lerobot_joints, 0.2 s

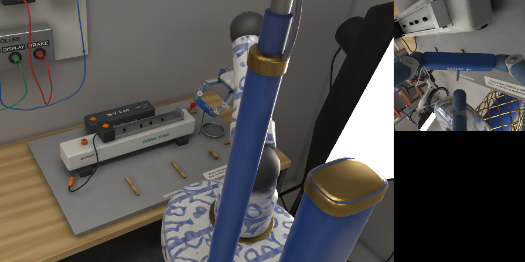R joints 22 49 -25 85 47 91 71, 471 -157 986, -3 70 -71, -70 -52 -49, 68, tips 0 -52 146, 42 27 146, -20 12 142. Torso joints 581. Base. Camera -475 548 1797, 65 -46 -61, -50 -86 11
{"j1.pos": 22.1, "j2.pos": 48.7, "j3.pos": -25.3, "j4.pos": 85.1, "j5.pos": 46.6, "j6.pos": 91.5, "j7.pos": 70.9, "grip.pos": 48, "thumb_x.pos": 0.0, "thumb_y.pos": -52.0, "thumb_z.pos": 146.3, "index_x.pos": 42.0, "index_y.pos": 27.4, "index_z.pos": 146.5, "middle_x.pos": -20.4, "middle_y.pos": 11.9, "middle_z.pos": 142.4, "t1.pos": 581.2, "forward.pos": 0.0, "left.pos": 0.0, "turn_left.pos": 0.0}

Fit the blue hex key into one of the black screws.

{"j1.pos": 22.5, "j2.pos": 47.2, "j3.pos": -22.4, "j4.pos": 84.7, "j5.pos": 46.0, "j6.pos": 91.1, "j7.pos": 60.8, "grip.pos": 37, "thumb_x.pos": 0.0, "thumb_y.pos": -35.3, "thumb_z.pos": 144.3, "index_x.pos": 27.8, "index_y.pos": 5.1, "index_z.pos": 142.3, "middle_x.pos": -19.8, "middle_y.pos": 11.5, "middle_z.pos": 142.8, "t1.pos": 581.2, "forward.pos": -0.1, "left.pos": 0.1, "turn_left.pos": 0.0}
